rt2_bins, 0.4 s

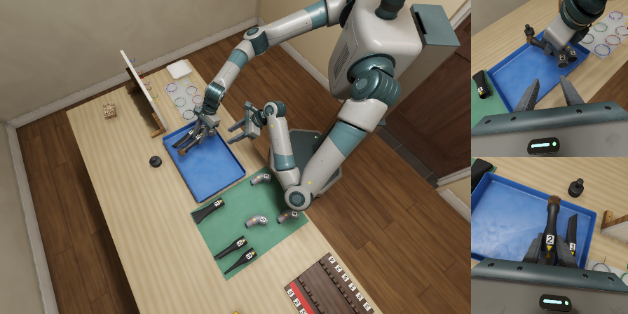R 703 257 73, 34 38 -86, 78 -63 3, 36. L 541 257 130, 67 7 -74, 7 -100 -3, 54. Camera 449 768 995, 6 -42 -90, -99 -12 -1

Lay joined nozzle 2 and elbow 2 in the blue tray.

0 130 128 104 127 127 128 203 114 203 124 124 125 151 153
